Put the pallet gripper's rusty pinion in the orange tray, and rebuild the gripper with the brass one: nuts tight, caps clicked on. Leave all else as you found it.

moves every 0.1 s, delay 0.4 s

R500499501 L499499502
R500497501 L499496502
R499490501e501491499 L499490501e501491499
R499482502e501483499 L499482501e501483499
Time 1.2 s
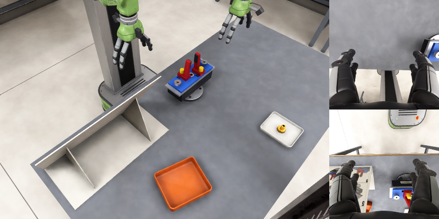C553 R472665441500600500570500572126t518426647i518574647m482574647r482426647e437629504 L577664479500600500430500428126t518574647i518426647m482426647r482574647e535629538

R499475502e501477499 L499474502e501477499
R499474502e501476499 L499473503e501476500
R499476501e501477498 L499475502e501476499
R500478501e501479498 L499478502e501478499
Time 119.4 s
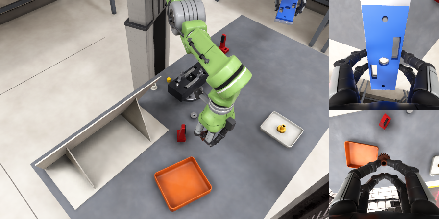C553 R534663345500600501579499561007t518488646i518511646m482506645r482496646e518611421 L643663518500600500409500541069t518542646i518457646m482457646r482542646e573623542

R484501483
R490500489
R496499496
hold
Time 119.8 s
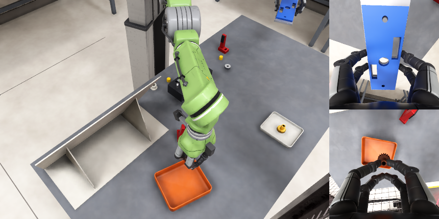C553 R521666330500600501579499561007t518488646i518511646m482506645r482496646e514607407 L643663518500600500409500541069t518542646i518457646m482457646r482542646e573623542

R499499501
R499499501
hold
hold
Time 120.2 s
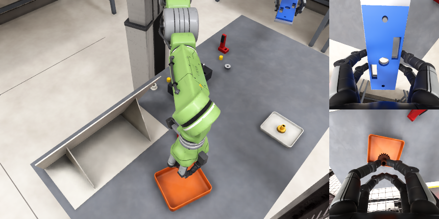C553 R518666325500600501579499561007t518488646i518511646m482506645r482496646e512606402 L643663518500600500409500541069t518542646i518457646m482457646r482542646e573623542

hold
hold
R501499503 L500495503
L500494503
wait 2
R499500502
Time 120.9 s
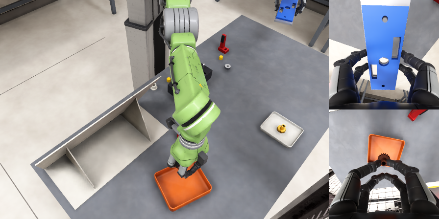C553 R517666325500600500579500561007t518488646i518511646m482506645r482496646e512606402 L643663518500600500409500541069t518542646i518457646m482457646r482542646e573623542

R500507503500495500500
R501514504500489500500
R502517505500485500500
R501516504499484500500
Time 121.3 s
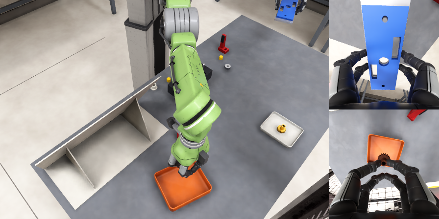C553 R518666326500600500579500561007t518488646i518511646m482506645r482496646e512606403 L643662519500600500409500541069t518542646i518457646m482457646r482542646e573623542

R500515503499483500500
R500515504500483500500
R500515503500483500500
R500515502500483499500
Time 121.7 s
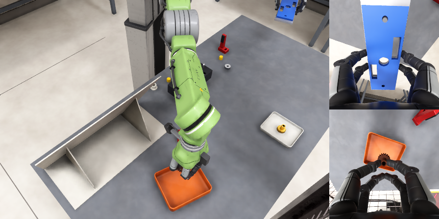C553 R519672327500600500568500573007t518488646i518511646m482506645r482496646e513608404 L643662519500600500409500541069t518542646i518457646m482457646r482542646e573623542

R500518502500483499500
R499521502499484500500
R499527502499490500500
R499530502
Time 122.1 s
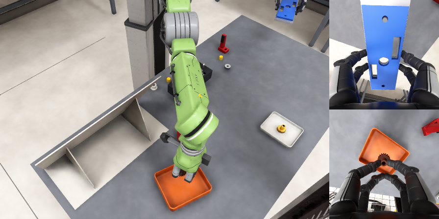C553 R519679327500600500547500588007t518488646i518511646m482506645r482496646e513610404 L643662519500600500409500541069t518542646i518457646m482457646r482542646e573623542

R499527501
R500520501
R500513501
R499509502
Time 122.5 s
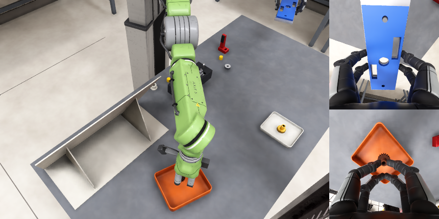C553 R519690328500600501530499595007t518488646i518511646m482506645r482496646e513613403 L643662519500600500409500541069t518542646i518457646m482457646r482542646e573623542

hold
R499500501
hold
hold
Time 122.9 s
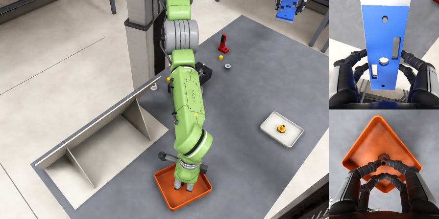C553 R519699328500600501531499595007t518488646i518511646m482506645r482496646e513615402 L643662519500600500409500541069t518542646i518457646m482457646r482542646e573623542

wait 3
L499500502
hold
hold
L500499501
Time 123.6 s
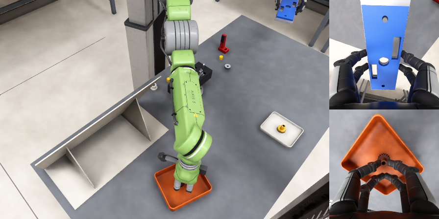C553 R519699327500600500531500595007t518488646i518511646m482506645r482496646e513615402 L643662519500600500409500541069t518542646i518457646m482457646r482542646e573623542

hold
Rt500516492i499476488m500478487r500523486
Rt500507497i500489496m500490495r500510495
R499499502500499500500t500499500i500500501m500501500r500499500
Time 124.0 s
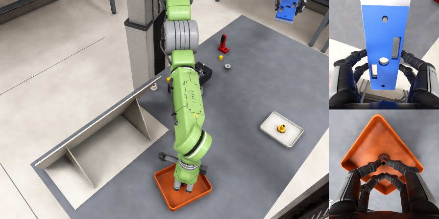C553 R519699327500600500531500595007t518488646i518511646m482506645r482496646e513615402 L643662519500600500409500541069t518542646i518457646m482457646r482542646e573623542

Rt500499500i500501500
R499499502500500500500t500499500i500501500m500501500r500499500
Rt500499500i500502499m500501500r500498500
R500498501t500496500i500504500m500504500r500496500 L499498501
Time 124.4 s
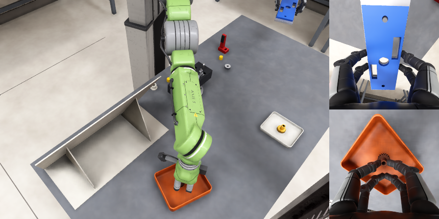C553 R519699327500600500531500595009t518488646i518512646m482506646r482495646e513615402 L643662519500600500409500541069t518542646i518457646m482457646r482542646e573623542

R500491501t500491500i500508500m500511500r500488500e501495500
R500480501t500494500i500506500m500511500r500488500e500493502
R499471502t500498500i500503500e500492504
R500466503
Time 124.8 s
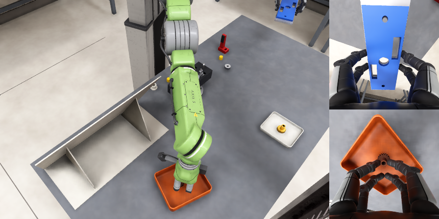C553 R519699328500600500530500595013t518485646i518514646m482508646r482492646e513615402 L643662519500600500409500541069t518542646i518457646m482457646r482542646e573623542

R506471506
R515481509
R526491515
R536496521
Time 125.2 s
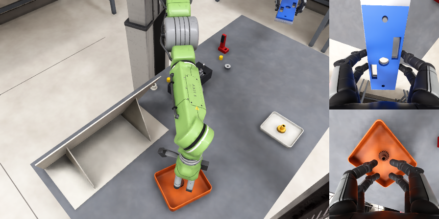C553 R519691328500600500530500595026t518479646i518520647m482519646r482481646e513613403 L643662519500600500409500541069t518542646i518457646m482457646r482542646e573623542

R542499525
R545499527
R546499527
R546499527
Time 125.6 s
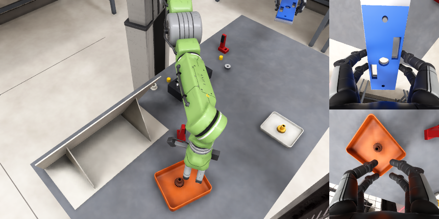C553 R527684332500600500530500595025t518479646i518520647m482520646r482480646e515612407 L643662519500600500409500541069t518542646i518457646m482457646r482542646e573623542

R545499527
R545499527
R545499526
R546499527
